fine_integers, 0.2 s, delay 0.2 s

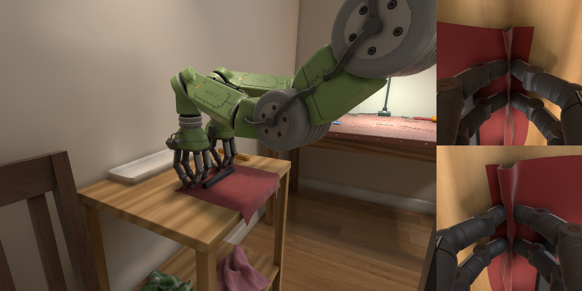R 484 -81 16, 1 0 -100, -100 -1 -1, 3, tips 18 -9 147, 18 10 147, -18 9 147, -18 -10 147. L 486 58 15, 0 0 -100, 100 1 0, 0, tips 18 8 147, 18 -8 147, -18 -8 147, -18 9 147. Base. Camera 78 572 298, 51 -81 -27, -85 -53 -1
48375,-8057,1577,-22259,22061,-95,292,1843,-870,14736,1842,1022,14711,-1842,894,14689,-1842,-999,14695,48572,5805,1548,22097,22298,74,19,1842,780,14703,1842,-840,14695,-1842,-819,14677,-1842,862,14680,0,0,0

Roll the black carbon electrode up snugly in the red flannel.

48981,-8140,1469,-22285,22104,1,0,1843,-770,14736,1842,777,14718,-1842,294,14689,-1842,-59,14667,48971,5873,1482,22136,22331,7,0,1842,661,14725,1842,-620,14685,-1842,18,14667,-1842,34,14669,9,5,0
